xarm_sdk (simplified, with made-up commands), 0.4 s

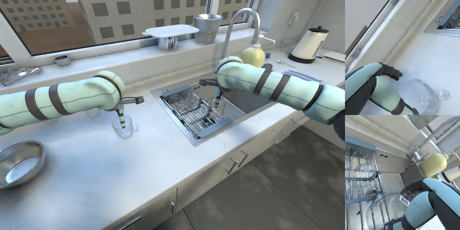R 671 -198 103, 0 1 -100, 91 -40 0, 58, tips 12 4 105, 18 76 105, 3 75 105. L 563 194 112, -1 2 -100, -90 -43 0, 81, tips 13 10 103, 17 -89 104, 4 -90 105. Base. Head 0 32. Camera 197 0 474, 72 0 -70, 0 -100 0
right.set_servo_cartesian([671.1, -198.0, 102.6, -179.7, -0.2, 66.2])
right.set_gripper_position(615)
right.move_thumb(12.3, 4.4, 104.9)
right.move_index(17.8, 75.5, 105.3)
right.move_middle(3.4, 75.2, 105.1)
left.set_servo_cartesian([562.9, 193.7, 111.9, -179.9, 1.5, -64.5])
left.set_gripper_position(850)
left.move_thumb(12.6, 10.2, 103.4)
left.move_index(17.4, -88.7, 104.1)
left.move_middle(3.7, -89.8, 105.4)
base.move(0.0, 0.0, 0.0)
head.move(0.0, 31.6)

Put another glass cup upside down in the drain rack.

right.set_servo_cartesian([671.0, -195.8, 57.5, -180.1, -0.4, 66.2])
right.set_gripper_position(459)
right.move_thumb(15.2, 39.7, 98.0)
right.move_index(16.9, 51.0, 102.4)
right.move_middle(3.5, 62.9, 102.9)
left.set_servo_cartesian([563.4, 196.4, 77.0, -180.0, 1.5, -65.5])
left.move_thumb(12.6, 10.3, 103.5)
left.move_index(17.4, -88.7, 104.0)
left.move_middle(3.8, -89.9, 105.4)
base.move(0.0, -0.2, 0.0)
head.move(0.2, 31.6)
